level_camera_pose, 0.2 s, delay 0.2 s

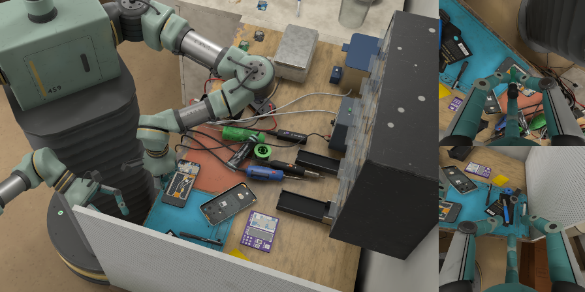R -250 1118 552, 78 50 -38, -51 15 -85, 36, tips 0 -26 146, 23 13 147, -22 12 146. L -146 1155 696, 0 100 0, -80 0 60, 7, tips 0 14 146, 9 -5 147, -8 -3 146. Base. Camera 1259, 1 82 58, 100 -1 0
R438779388578550462449515415036t500500500i500500500m500500500 L463789424500600500420500560007t500500500i500500500m500500500 B500500500

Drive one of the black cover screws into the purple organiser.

Rt500501500i499500499 L463788424500600500511500599026t501467477i472526473m523519480
